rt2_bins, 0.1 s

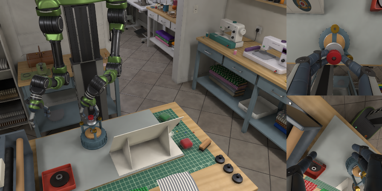R 441 -421 1071, -1 0 -100, -68 73 1, 90, tips 0 -54 146, 12 53 146, -12 53 147. L 510 -141 1052, 0 1 -100, -9 -100 -1, 26, tips 0 23 144, 12 -21 146, -12 -19 145. Base. Camera 1696 -336 1971, -76 35 -55, 42 91 0

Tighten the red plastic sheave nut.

0 128 128 128 128 128 128 73 128 128 128 128 128 128 128 128 128 128 128 128 128 128 99 234 128 128 128 128 128 128 128 127 129 128 128 128
